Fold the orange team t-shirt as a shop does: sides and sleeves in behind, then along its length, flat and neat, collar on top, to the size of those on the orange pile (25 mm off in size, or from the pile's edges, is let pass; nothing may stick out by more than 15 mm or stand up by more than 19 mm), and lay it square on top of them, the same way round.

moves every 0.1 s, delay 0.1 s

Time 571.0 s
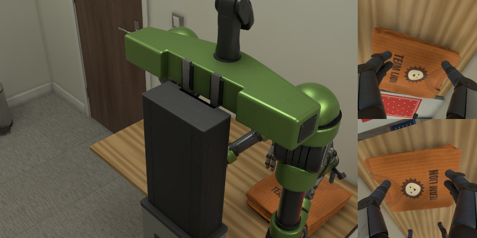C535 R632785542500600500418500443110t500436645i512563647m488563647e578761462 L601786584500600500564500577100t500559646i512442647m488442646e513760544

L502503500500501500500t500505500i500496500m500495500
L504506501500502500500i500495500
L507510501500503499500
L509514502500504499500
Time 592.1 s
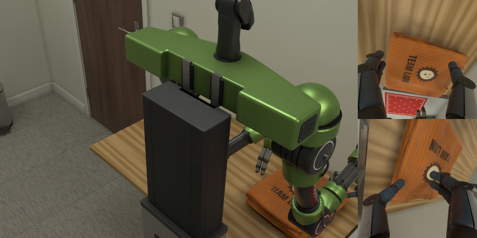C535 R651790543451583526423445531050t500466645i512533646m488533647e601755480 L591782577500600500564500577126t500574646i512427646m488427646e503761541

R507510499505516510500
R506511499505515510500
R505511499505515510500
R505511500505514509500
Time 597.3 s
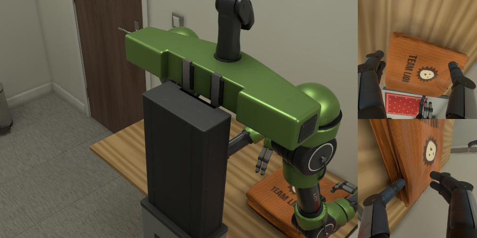C535 R655803546449557564464418545050t500466645i512533646m488533647e602756474 L591782577500600500564500577126t500574646i512427646m488427646e503761541

hold
hold
hold
hold
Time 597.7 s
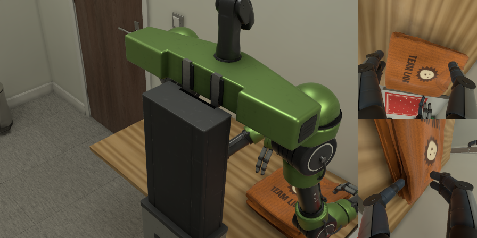C535 R656803545449557564464418545050t500466645i512533646m488533647e603756474 L591782577500600500564500577126t500574646i512427646m488427646e503761541

R504499505
R509499509
R514499515
R515500517
R515501519
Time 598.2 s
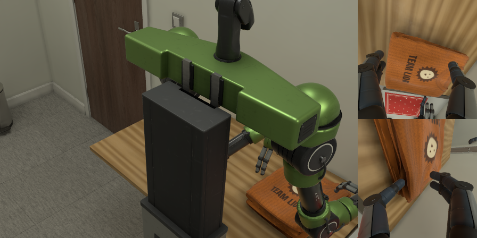C535 R659803547449557564464418545050t500466645i512533646m488533647e606755476 L591782577500600500564500577126t500574646i512427646m488427646e503761541

R513503518500500500500
R509506517
R505508515
R500507512
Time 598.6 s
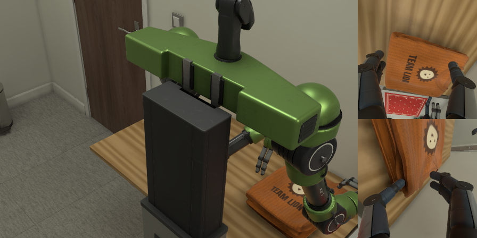C535 R663804553449557564464418544050t500466645i512533646m488533647e612751480 L591782577500600500564500577126t500574646i512427646m488427646e503761541

R497504509
R495501507
R494499507
R492499508
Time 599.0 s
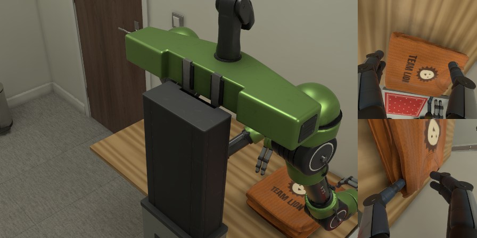C535 R663806556449557564464418544050t500466645i512533646m488533647e613750482 L591782577500600500564500577126t500574646i512427646m488427646e503761541

R491499508
R491499508
R492499508
R493499507
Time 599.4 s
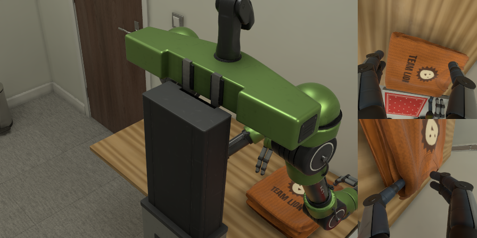C535 R661806559449557564464418545050t500466645i512533646m488533647e612751483 L591782577500600500564500577126t500574646i512427646m488427646e503761541

R494499505
R495499503
hold
hold
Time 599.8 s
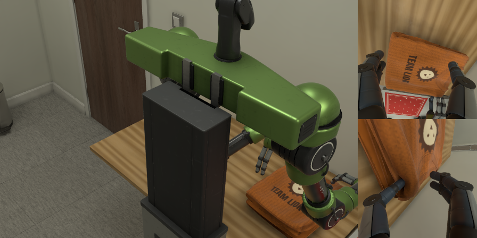C535 R659806561449557564464418545050t500466645i512533646m488533647e611751484 L591782577500600500564500577126t500574646i512427646m488427646e503761541

hold
hold
R499497500t500501500
R499494499
R499491499
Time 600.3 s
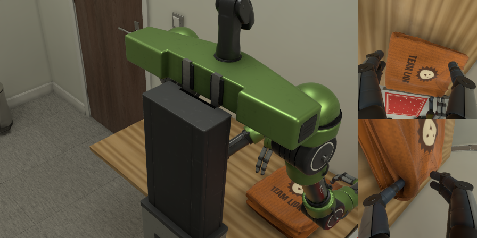C535 R659805561449557564464418545050t500466645i512533646m488533647e611751484 L591782577500600500564500577126t500574646i512427646m488427646e503761541

R500490499
R502492497
R504495495t500499500
R506498492
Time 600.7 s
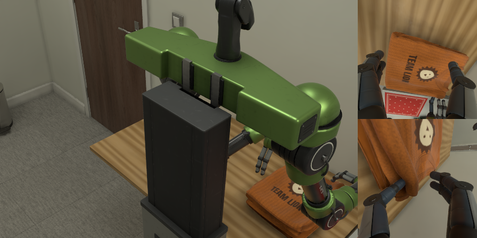C535 R660803561449557564464418545050t500466645i512533646m488533647e611751483 L591782577500600500564500577126t500574646i512427646m488427646e503761541

R508498491
R509499489
R510498488
R509499488
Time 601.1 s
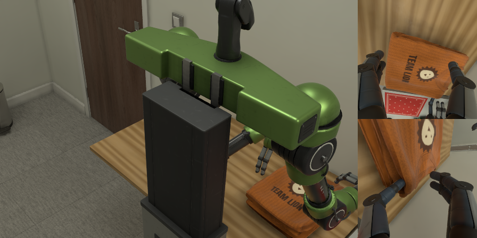C535 R662803558449557564464418544050t500466645i512533646m488533647e612751483 L591782577500600500564500577126t500574646i512427646m488427646e503761541

R509498488
R508499489
R506498491
hold
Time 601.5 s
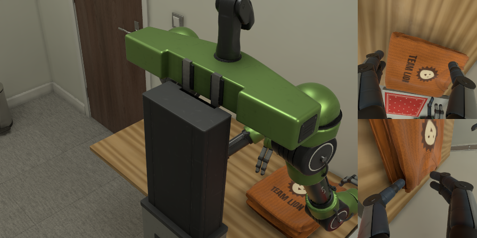C535 R665802555449557564464418544050t500466645i512533646m488533647e613750482 L591782577500600500564500577126t500574646i512427646m488427646e503761541

R501499497
hold
hold
hold
R499496499499498499500t500492500i500509500m500508500
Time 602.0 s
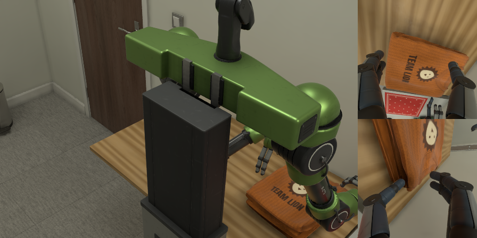C535 R666802553449557564464418544050t500466645i512533646m488533647e614750481 L591782577500600500564500577126t500574646i512427646m488427646e503761541

R499493499498496497500t500483500i500517500m500517500
R498491498497494496500t500477500i500524500m500524499
R498490498496493496500t500474500i500526500m500526499
R497489498496492495500t500479500i500521500m500524499
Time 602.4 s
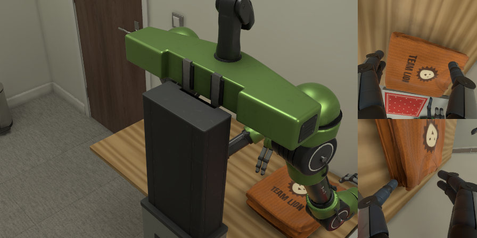C535 R666801553448560561460420545090t500446646i512553647m488553647e614750482 L591782577500600500564500577126t500574646i512427646m488427646e503761541

R497488498495491495500t500487500i500513500
R497488498495490494500t500492500i500509500m500508500
R496488497495489494500
R496487497494489493500i500502500
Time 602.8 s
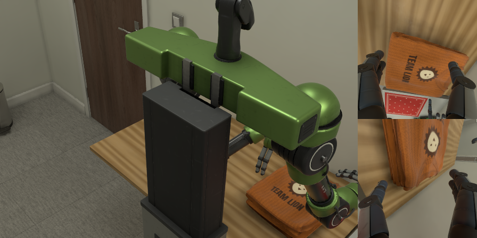C535 R665797552446566552451425544126t500427646i512572647m488573646e614749483 L591782577500600500564500577126t500574646i512427646m488427646e503761541

R496487497494488493500
R495487498494488493500
R495488498494487492500
R494488498494486491500
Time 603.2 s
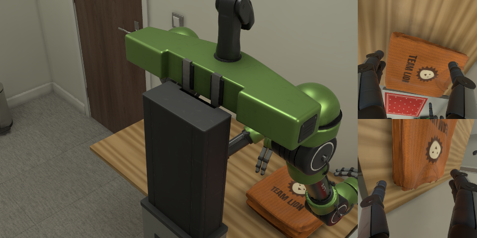C535 R664794551445573540440432542126t500426646i512573647m488573647e614749486 L591782577500600500564500577126t500574646i512427646m488427646e503761541

R494488498495485490500
R493488499497484489500
R491489499497483488500
R490489500497482488500
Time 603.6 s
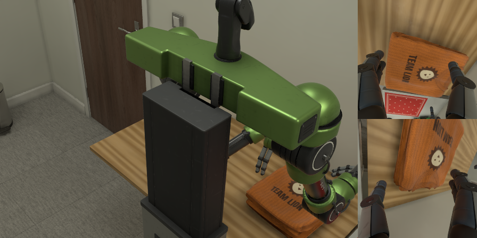C535 R663790550448581527426442534126t500426646i512573647m488573647e612749487 L591782577500600500564500577126t500574646i512427646m488427646e503761541

R489489501497482488500
R489489502497482488500
R488490503497482488500
R487491503497482488500
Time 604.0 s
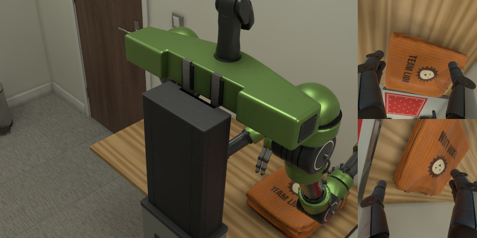C535 R660787550456589514414454520126t500426646i512573647m488573647e608750488 L591782577500600500564500577126t500574646i512427646m488427646e503761541

R487492503497482488500
R487492503498483488500
R487493503498483488500
R487494503499483489500
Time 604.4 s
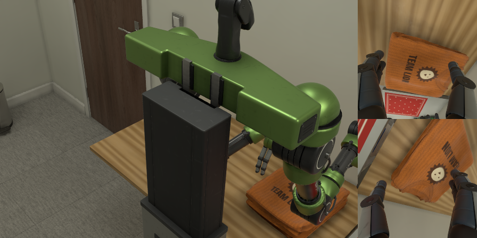C535 R656785551466594504406466503126t500426646i512573647m488573647e603752489 L591782577500600500564500577126t500574646i512427646m488427646e503761541

R488495503500482489500
R489496503501482490500
R489496502502482491500
R489496502503483491500
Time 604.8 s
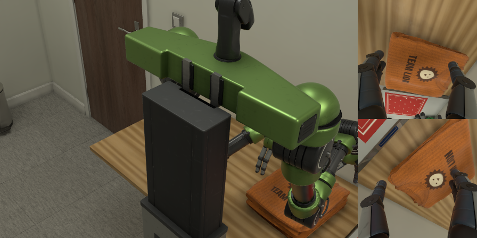C535 R653784552476597498404476486126t500426646i512573647m488573647e598754487 L591782577500600500564500577126t500574646i512427646m488427646e503761541

R489497502503484492500
R490497502503484492500
R490497502503485493500
R491498502503486493500
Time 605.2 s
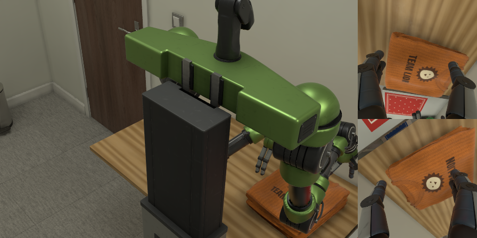C535 R650783553487599498407487466126t500426646i512573647m488573647e594756484 L591782577500600500564500577126t500574646i512427646m488427646e503761541

R491498502503487494500
R492498502502487494500
R493499502502488494500
R493499502502489495500
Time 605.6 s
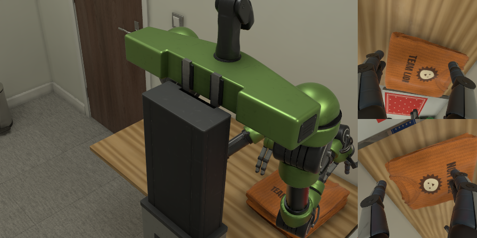C535 R647782554495600499413495452126t500426646i512573647m488573647e590758480 L591782577500600500564500577126t500574646i512427646m488427646e504761541

R494499502502491496500
R495499501501494497500
hold
hold
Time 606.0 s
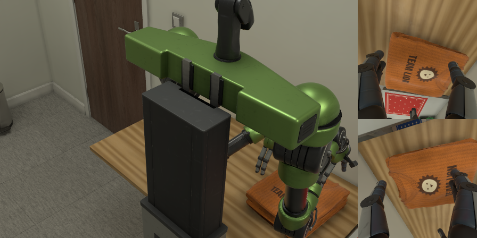C535 R646782555499600500417499444126t500426646i512573647m488573647e588758478 L591782577500600500564500577126t500574646i512427646m488427646e504761541

hold
R494499494
R489498489
R483497483
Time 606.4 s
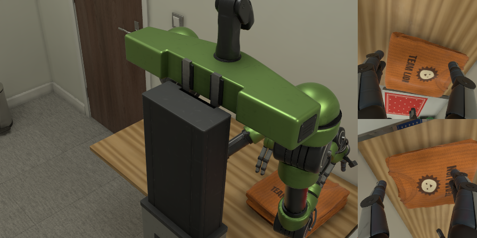C535 R645782554500600500418500443126t500426646i512573647m488573647e588759477 L591782577500600500564500577126t500574646i512427646m488427646e504761541

R479497480
R479497480
R481497482
R487498488
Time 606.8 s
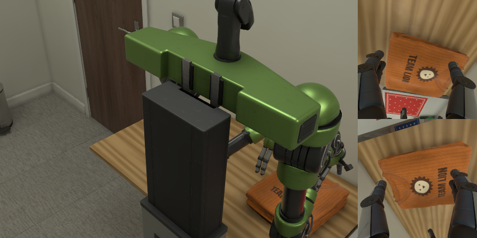C535 R639781548500600500418500443126t500426646i512573647m488573647e584760472 L590782577500600500564500577126t500574646i512427646m488427646e504761541

hold
hold
hold
hold
L498500500499497500500t500492500i500509500m500509500
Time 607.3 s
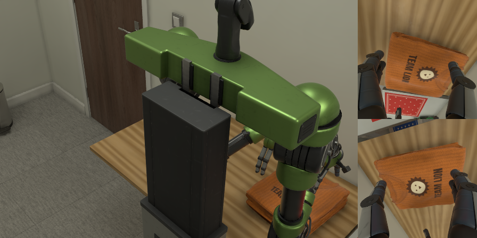C535 R637781546500600500418500443126t500426646i512573647m488573647e582760469 L591782577500600500564500577126t500574646i512427646m488427646e504761541

L497501501497494501500t500488500i500513500m500513500
L496501502495491502500t500489500i500512500m500512500
L496502503494490502500t500490500i500511500m500511500
L496502504494488502500t500489500i500512500m500512500
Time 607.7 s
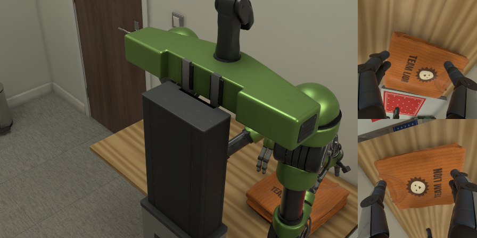C535 R637781546500600500418500443126t500426646i512573647m488573647e582760469 L590782577499600498560503580107t500563646i512439647m488439647e505761541

L496503504493487502500t500490500i500512500m500512500
L495503504493486503500t500490500i500511500m500512500
L494503504492485503500t500490500i500512500m500512500
L494504504492484503500t500490500i500512500m500512500
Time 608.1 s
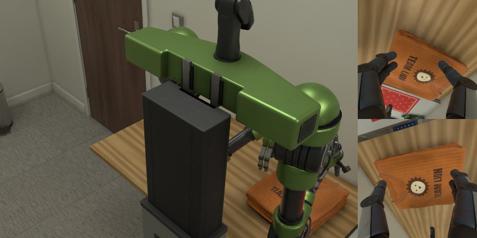C535 R637781546500600500418500443126t500426646i512573647m488573647e582760469 L589783578497599490548510587081t500551646i512453647m488453647e507761542

L495504504491483503500t500489500i500511500m500510500
L495504504491482503500t500490500i500505500m500505500
L495505504490482503500t500495500i500504500m500503500
L494506503490481504500i500501500
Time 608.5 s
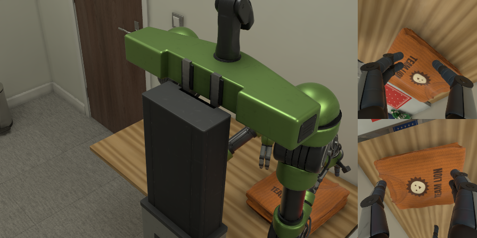C535 R637781546500600500418500443126t500426646i512573647m488573647e582760469 L587785580497598479530521593056t500538646i512465647m488465647e510761544

L495506503490481504500t500496498i500505499m500505499
L495506502489481503500t500499500i500501500m500501500
L495507502489481502500t500499500
L495508501488481500500
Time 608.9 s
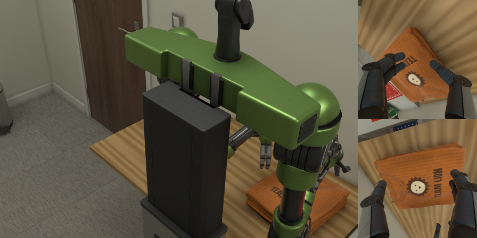C535 R637781546500600500418500443126t500426646i512573647m488573647e582760469 L586787580498595469512531594049t500534645i512468646m488468646e513760546

L495508501487482498500
L495508500486483497500
L495508499486483496500
L495509499487483496500
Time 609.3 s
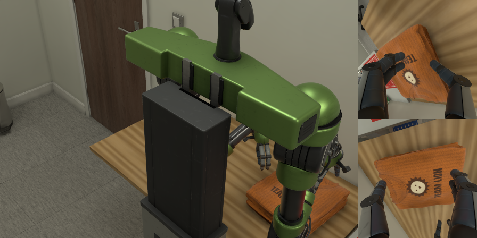C535 R637781546500600500418500443126t500426646i512573647m488573647e582760469 L585789581506590457493544590050t500534646i512467647m488467647e513760547

L494510498487483496500
L494510498487484496500
L495510498487484496500
L495510499488485496500
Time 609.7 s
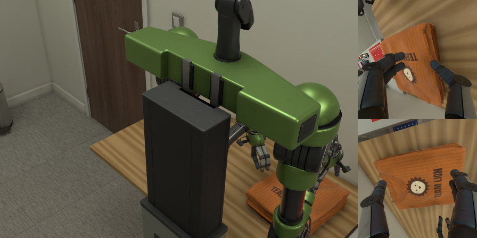C535 R637781546500600500418500443126t500426646i512573647m488573647e582760469 L584792580519582446479557579050t500534646i512467647m488467647e510761547

L496511499488485496500
L496511498489486496500
L497510498489487496500
L497510499490488496500
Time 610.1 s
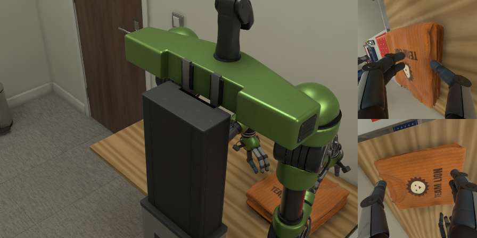C535 R637781546500600500418500443126t500426646i512573647m488573647e582760469 L583796580534572439468570564050t500534646i512467647m488467647e507761545

L498509499491490496500
L500510498493491496500
L502509497494493496500
L502509496495494496500
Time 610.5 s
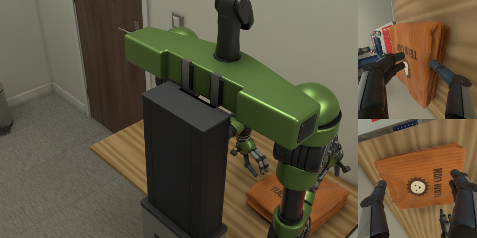C535 R637781546500600500418500443126t500426646i512573647m488573647e582760469 L582799579544563436464577552050t500534646i512467647m488467647e505761544

L502509496496495497500
L502506496497497498500
hold
hold
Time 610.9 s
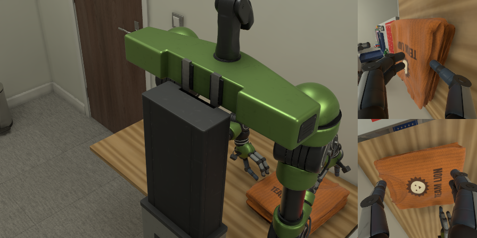C535 R637781546500600500418500443126t500426646i512573647m488573647e582760469 L583802578550558436464581546050t500534646i512467647m488467647e503761543

hold
hold
L499501499
L500502498
L501504497
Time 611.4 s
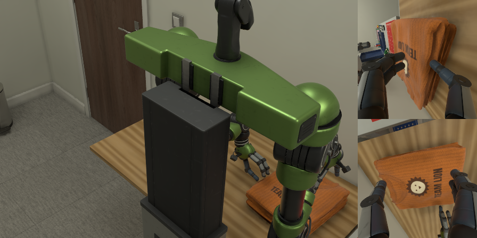C535 R637781546500600500418500443126t500426646i512573647m488573647e582760469 L584802578551558436464582545050t500534646i512467647m488467647e503761543

L501505496
L501505495
L502505495
L502504496
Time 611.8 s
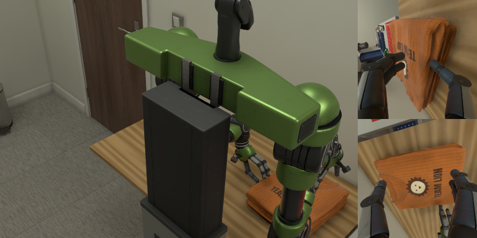C535 R637781546500600500418500443126t500426646i512573647m488573647e582760469 L584804577550558436464582545050t500534646i512467647m488467647e503761542

L502504497
L501503497
L501501496
L502500496
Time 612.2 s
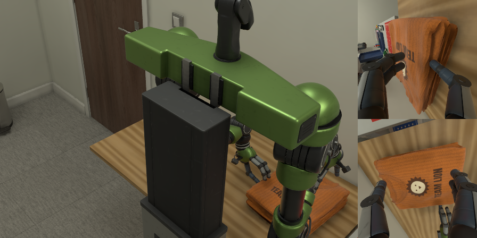C535 R637781546500600500418500443126t500426646i512573647m488573647e582760469 L585805576550558436464582545050t500534646i512467647m488467647e503761542

L503500496
L503500495
L504500495
L504499494
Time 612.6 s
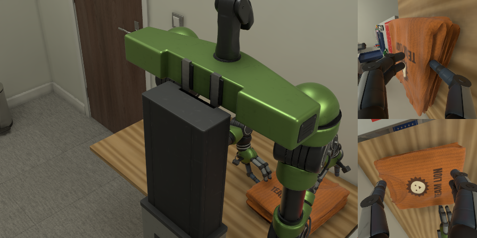C535 R637781546500600500418500443126t500426646i512573647m488573647e582760469 L586806575550558436464582545050t500534646i512467647m488467647e503761542

L504499494
L504499494
L504500494
L504500495
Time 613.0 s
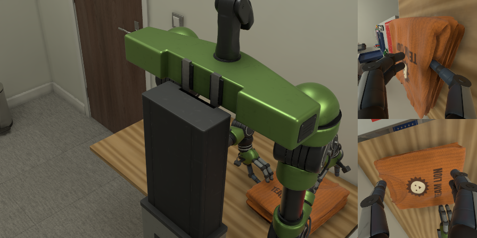C535 R637781546500600500418500443126t500426646i512573647m488573647e582760469 L587806573550558436464582545050t500534646i512467647m488467647e503761542

L504500495
L503500496
L503499496
hold
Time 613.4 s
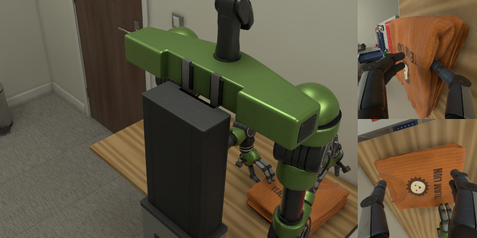C535 R637781546500600500418500443126t500426646i512573647m488573647e582760469 L589806572550558436464582545050t500534646i512467647m488467647e503761542

Lt500501500
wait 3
L499498499
L499497500
L498495500t500500499
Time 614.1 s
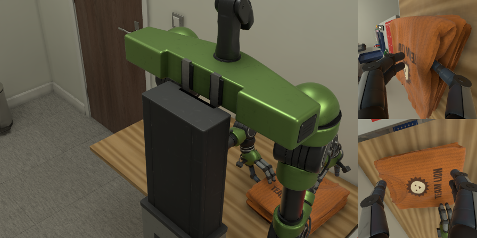C535 R637781546500600500418500443126t500426646i512573647m488573647e582760469 L589805572550558436464582545050t500534646i512467647m488467647e503761542

L498494500
L498494500
L498494501t500500501
L498496502
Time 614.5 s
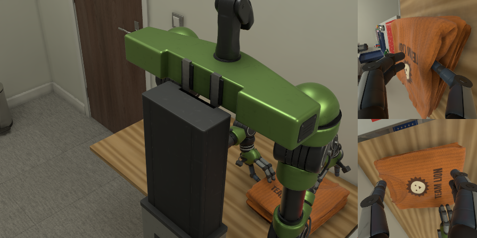C535 R637781546500600500418500443126t500426646i512573647m488573647e582760469 L589804572550558436464582545050t500534645i512467647m488467647e503761542

L497497503
L496498503
L495499504
L494499505
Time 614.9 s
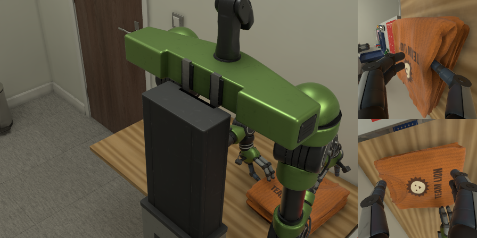C535 R637781546500600500418500443126t500426646i512573647m488573647e582760469 L588803573550558436464582545050t500535646i512467647m488467647e503761542

L494499506
L493498507
L493498507
L493499507
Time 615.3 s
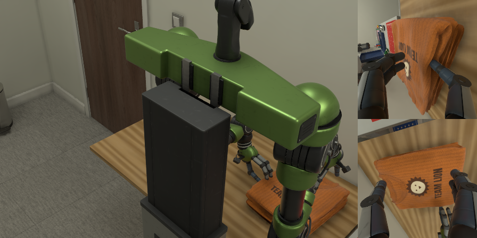C535 R637781546500600500418500443126t500426646i512573647m488573647e582760469 L586803575551558436464582545050t500535646i512467647m488467647e503761542

L493499507
L493499507
L494499506
L495499505
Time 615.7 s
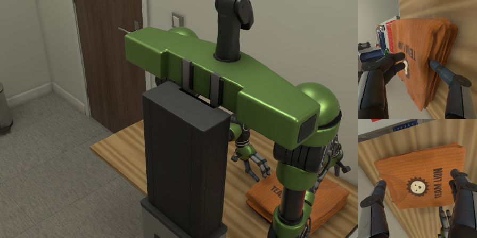C535 R637781546500600500418500443126t500426646i512573647m488573647e582760469 L584802578551558436464582545050t500535646i512467647m488467647e503761542

L496499504
L497499502
hold
hold
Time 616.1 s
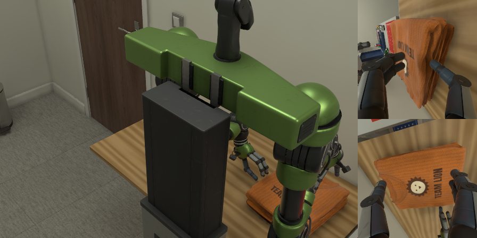C535 R637781546500600500418500443126t500426646i512573647m488573647e582760469 L583802579551558436464582545050t500535646i512467647m488467647e503761543

hold
L500498499502502500500t500508500i500492500m500492500
L500496500503504501500t500516500i500483500m500483500
L501494500505507502500t500523500i500476500m500476500
L501493500505508502500t500525500i500474500m500474500
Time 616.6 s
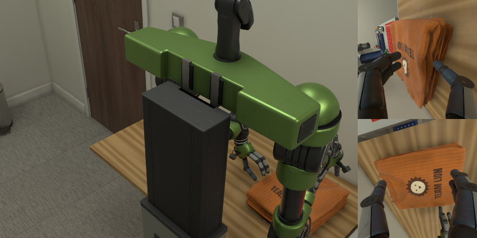C535 R637781546500600500418500443126t500426646i512573647m488573647e582760469 L583802579549559436465581547065t500542646i512460647m488460647e504761543

L502492500506509502500t500525499i500476499m500476499
L502491499507510502500i500484499m500484499
L502491499508511503500t500508499
L502491499508512503500i500497500
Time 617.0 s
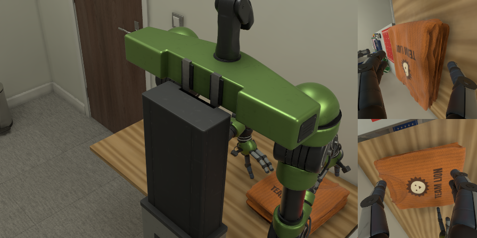C535 R637781546500600500418500443126t500426646i512573647m488573647e582760469 L583799580540565435469576557126t500573645i512429647m488428647e506761545

L502491499508512503500
L503490500508513503500
L503490500509514504500
L503490499510514504500
